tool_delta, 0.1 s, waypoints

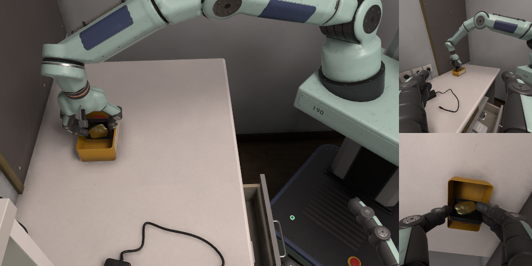R -285 792 671, 0 98 21, -99 2 -12, 60, tips 0 -43 176, 15 31 176, -15 48 178. L 214 599 258, -65 7 76, 76 4 65, 152, tips 0 92 177, 15 -91 178, -15 -91 178. Camera 883, 0 78 63, 100 0 0

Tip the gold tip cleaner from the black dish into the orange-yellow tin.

R507501501502483500486t500512498i500500500m500481497 L500500500
